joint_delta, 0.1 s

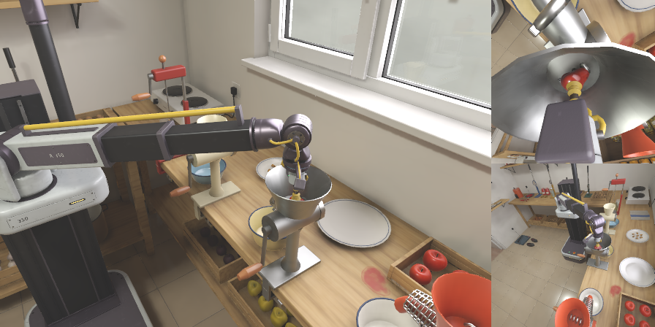R joints -44 100 155 200 0 -97 -112, 650 579 1122, 4 4 -100, 41 91 5, 40. Torso joints 674. Camera 1165 73 1669, -70 48 -53, 56 83 -1

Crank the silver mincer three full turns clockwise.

R502503500500508498502500
